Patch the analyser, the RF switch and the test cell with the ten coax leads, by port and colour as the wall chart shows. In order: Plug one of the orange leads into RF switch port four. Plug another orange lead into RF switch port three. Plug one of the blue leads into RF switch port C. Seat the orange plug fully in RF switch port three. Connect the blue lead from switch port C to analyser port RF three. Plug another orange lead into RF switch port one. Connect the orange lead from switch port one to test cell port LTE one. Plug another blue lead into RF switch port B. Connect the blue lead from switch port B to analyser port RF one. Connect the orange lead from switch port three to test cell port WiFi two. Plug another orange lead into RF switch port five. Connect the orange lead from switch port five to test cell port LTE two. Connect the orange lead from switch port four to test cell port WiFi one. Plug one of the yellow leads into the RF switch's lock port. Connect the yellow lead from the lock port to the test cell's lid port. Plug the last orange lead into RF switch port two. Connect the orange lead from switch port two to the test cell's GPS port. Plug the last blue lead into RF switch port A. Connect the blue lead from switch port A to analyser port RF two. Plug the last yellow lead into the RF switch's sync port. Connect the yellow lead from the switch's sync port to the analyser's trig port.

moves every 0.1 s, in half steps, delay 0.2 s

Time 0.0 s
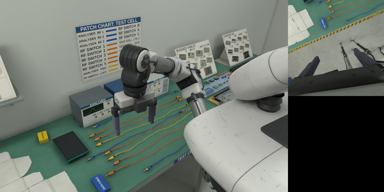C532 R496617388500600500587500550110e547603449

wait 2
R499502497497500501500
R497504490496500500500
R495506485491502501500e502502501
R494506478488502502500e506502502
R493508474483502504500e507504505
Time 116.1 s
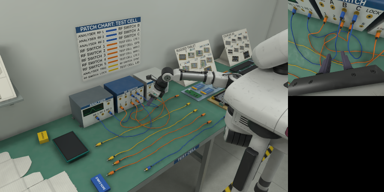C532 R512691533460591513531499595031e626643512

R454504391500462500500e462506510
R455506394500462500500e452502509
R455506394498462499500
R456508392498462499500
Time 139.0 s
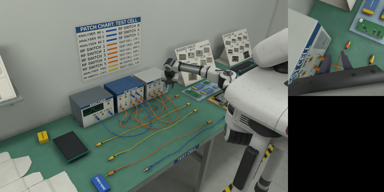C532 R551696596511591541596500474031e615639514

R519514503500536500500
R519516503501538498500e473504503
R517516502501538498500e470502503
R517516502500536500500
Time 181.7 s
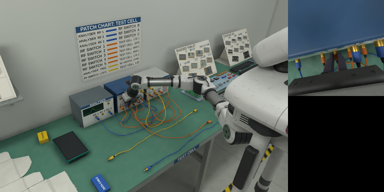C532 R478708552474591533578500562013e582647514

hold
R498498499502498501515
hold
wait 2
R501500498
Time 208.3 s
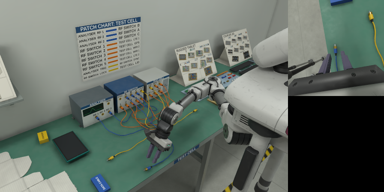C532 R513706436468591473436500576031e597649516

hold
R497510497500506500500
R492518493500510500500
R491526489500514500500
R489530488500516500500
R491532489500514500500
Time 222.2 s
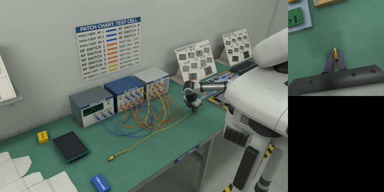C532 R591717554533591527563500422013e652644501

R439434481500482500500e474464512
R422440480500472500500e464466517
R416450480500466500500e460474518
R415458482500462500500e461476517
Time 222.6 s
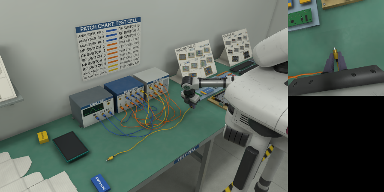C532 R583707551531591529568500427013e649639502

R414462480500462500500
R412468482500462500500
R409470482500462500500
R409472482500462500500e450486518
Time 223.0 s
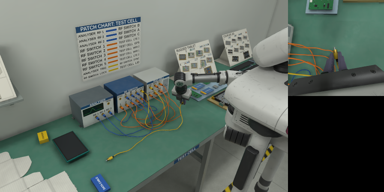C532 R565697547522591536585500447013e640634505

R409474482500462500500e449486516
R408476483500460500500e447490515
R407480482500460500500e447498515
R407480482500462500500e446498514
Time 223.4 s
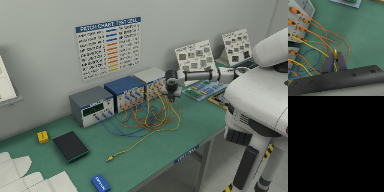C532 R546691543512590541596500473013e630632509

R405482484499462502500e444498512
R407484485499462502500e444498509
R407488485502462501500e442502508
R406490486502462501500e438504507
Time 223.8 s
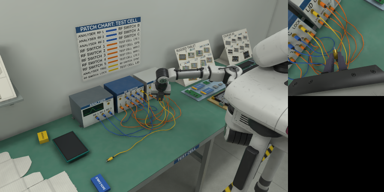C532 R527687540500591542600499501013e617631512

R404492488500462500500
R404496488500462500500
R403500489502460501500
R405506494502460501500e436516500
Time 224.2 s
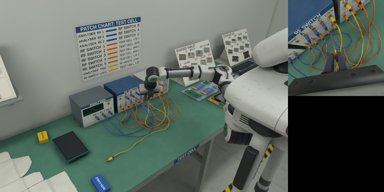C532 R507685537489591540596499529013e604632514

R405512496500464503500e436516497
R412524503499472502500e437522496
R427534508500480500500
R451534510502488501500
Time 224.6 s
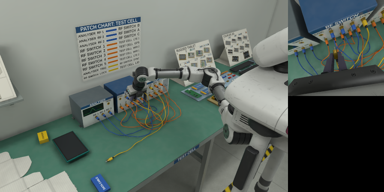C532 R486686535477591536584500554013e590635514

R474528512502494501500
R492514509
R497506503
hold
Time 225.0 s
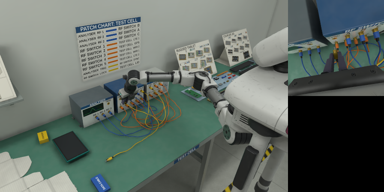C532 R475692537474591533578500563013e581640513

hold
hold
R495498512
R492498522
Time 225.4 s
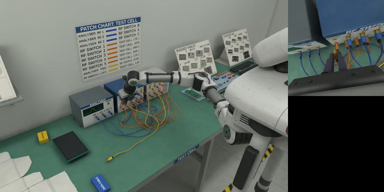C532 R474693537473591533578500563013e581641513

R488500526
R487500524
R484500521
R486500519
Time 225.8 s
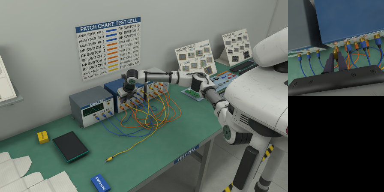C532 R472693541474591533578500563013e579642513

R483502520
R483502520e486498495
R485502514e490496496
hold
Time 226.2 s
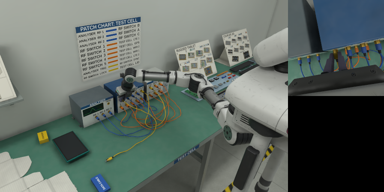C532 R471693544475591532578499563013e575643512

hold
hold
R493500505
R498500499
hold
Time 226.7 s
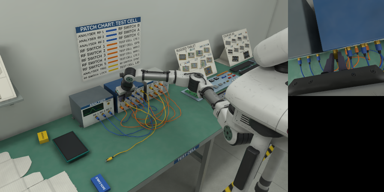C532 R471692544475592532578499563013e574642511

hold
R497498497500500500515
hold
hold
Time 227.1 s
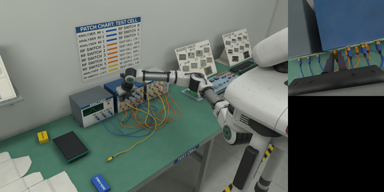C532 R471693544474591533578500563013e576642512

hold
hold
hold
hold
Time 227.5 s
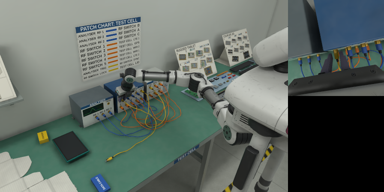C532 R470692544474591533578500563028e575642512

hold
hold
R507484492500500500503
R511466481500498500500
R517452459500490500500
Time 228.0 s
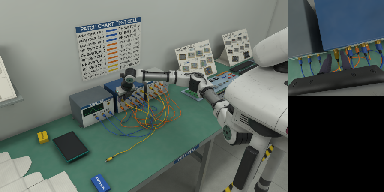C532 R470692544474591533578500563028e576642512

R516452439500480500500e534470503
R511462430500470500500e534476503
R504478426500464500500e526490504
R499490425500462500500e520500504
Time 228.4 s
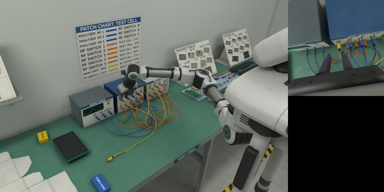C532 R474683534470591531571500570031e581637512

R498496426498462499500e516502503
R496500425497462500500
R494504425499462502500
R494510425500462500500
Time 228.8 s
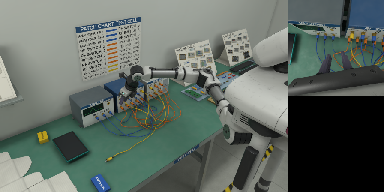C532 R474680518463591521549500587031e585636513

R492512427500462500500
R491514425500462500500e492514501
R492516427498462499500e490510499
R492518427498464499500
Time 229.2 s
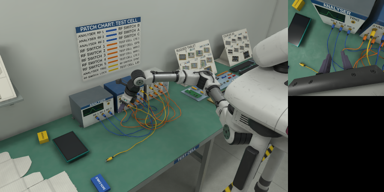C532 R472683503459590510524500597031e586639514

R491520428500464500500
R489520427500462500500
R490524430500462500500
R490526430500462500500
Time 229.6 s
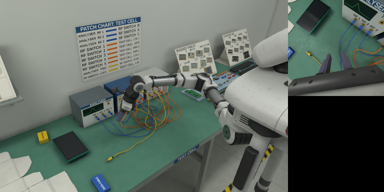C532 R471686487458591499497499600031e583642514

R491528431500462500500e476516495
R491528431500462500500
R491530434500462500500
R491534434498464499500
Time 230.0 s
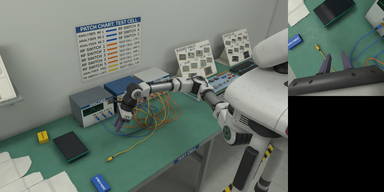C532 R469692473460591488469499595031e578647513

R492536437498464499500
R493540438500468500500
R495542442499476502500e471522488
R496536456499486502500
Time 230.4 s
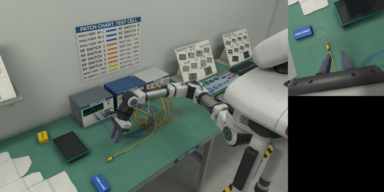C532 R467699459465591477445500583031e571652511

R497526473
R499514489500498500500
hold
R500500500
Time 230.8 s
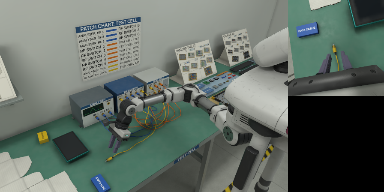C532 R466706451467591473437500578031e566656509

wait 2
R494516492500498500500
R486530485
R483542480500496500500
R483542483500496500500
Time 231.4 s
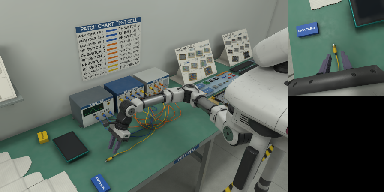C532 R466707450467591473437500578031e565657508

R489536488
R494528495e491506495
R497514497e500502500
hold
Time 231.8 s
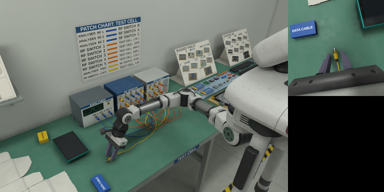C532 R462716447468591472435500576031e561662506

R500502500
R500502500500500500469
hold
hold
hold
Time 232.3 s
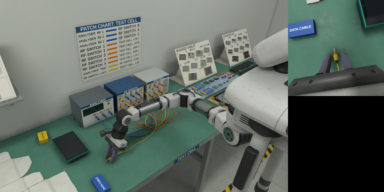C532 R462717446468591472435500576031e561662506

hold
hold
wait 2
R502484504
R505464510500502500500
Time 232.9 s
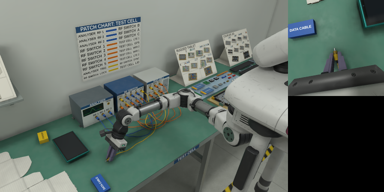C532 R462717446468591472435500576013e561663506

R507446525500514500500
R507442541500526500500e527462515
R503452551500532500500e525460514
R502462552500536500500
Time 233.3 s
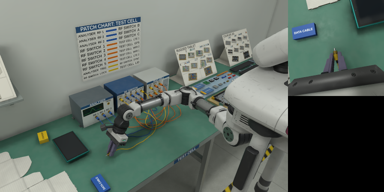C532 R463709450466591475440500580013e563660507

R502472552500536500500
R501474557500538500500
R500478558500538500500
R498482560500538500500
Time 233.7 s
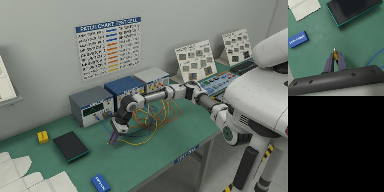C532 R464702461461590484463500593013e568653510

R498484560500536500500e514478505
R498484560501536498500
R498486560501538498500
R498488560500538500500
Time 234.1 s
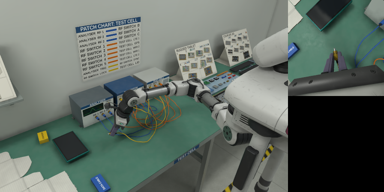C532 R463698474458591495489500599013e572649511

R498488560502538501500
R497488558502538501500e503484500
R496490560500538500500e497480497
R497492561500536500500
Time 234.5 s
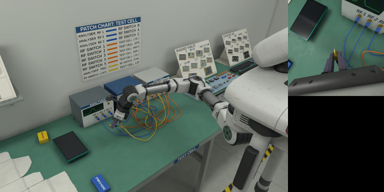C532 R463695486458590508517500598013e574646511

R496492560500536500500
R496494560500538500500
R496496560500538500500
R494496561501536498500e487490494
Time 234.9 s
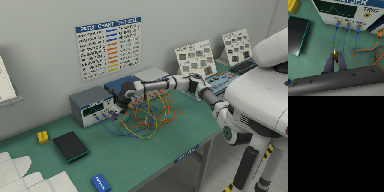C532 R462693499462591518543500590013e573643511

R494496561501536498500e481486491
R491498559500536500500
R490500560502534501500
R488502559502528501500
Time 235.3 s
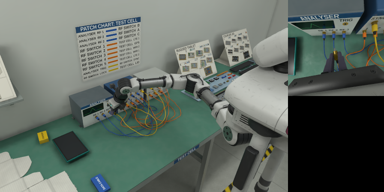C532 R461692512469591528566500575013e570641510

R486502546500516500500
R487502533500508500500
R493502517
hold
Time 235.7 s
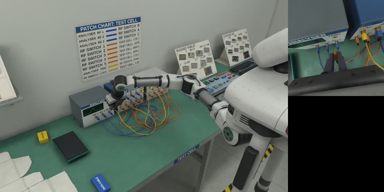C532 R458693523474591532578500563013e565642508

R500500500
hold
hold
R497500513
R492500525e493498496
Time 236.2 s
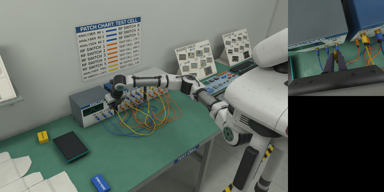C532 R457693524473591533578500562013e564643507

R488500526e487496494
R486498522
R486498522
R486500522
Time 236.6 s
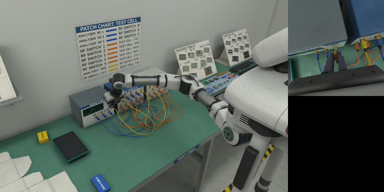C532 R456693528474591533578500562013e562642507

R484502521
R484502521
R487502515
hold
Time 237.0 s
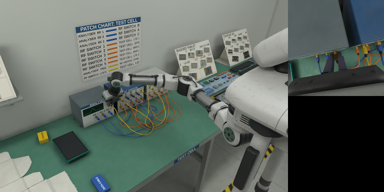C532 R453692531475591532578500562013e559643505

hold
R495502506
R498500499
hold
R498500499
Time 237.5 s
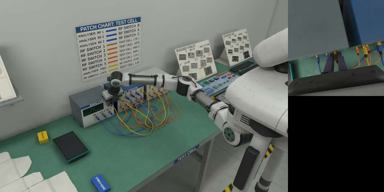C532 R453692531475591532578500562013e559643505

hold
hold
R498500499500500500515
hold
hold
